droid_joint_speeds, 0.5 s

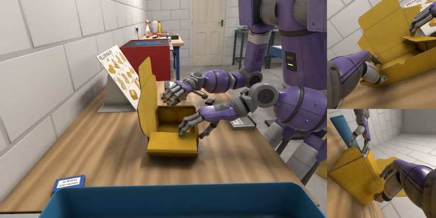R joints 14 12 -2 107 89 -38 -103, 488 -93 881, 77 32 -56, 21 69 69, 55, tips 15 12 124, 20 82 125, 4 82 126, -12 82 122. L joints 10 22 -15 128 4 -51 24, 437 124 858, 35 -17 -92, -92 12 -38, 56, tips 18 -38 125, 21 -104 125, 6 -113 124, -14 -114 120. Torso joints 455. Base. Camera 650 695 1210, -16 -90 -39, -98 19 -4

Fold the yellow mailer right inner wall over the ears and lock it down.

[0.14, 0.01, -0.22, 0.18, -1.14, -0.14, 0.80, 0.42, 0.000, 0.000, 0.000, 0.000, 0.000, 0.000, 0.000, 0.000, 0.000, 0.000, 0.000, 0.000, 0.00, 0.00, 0.00, 0.00, 0.00, 0.00, 0.00, 0.43, 0.000, 0.000, 0.000, 0.000, 0.000, 0.000, 0.000, 0.000, 0.000, -0.001, 0.002, 0.000, 0.000, 0.000, 0.000, 0.000]
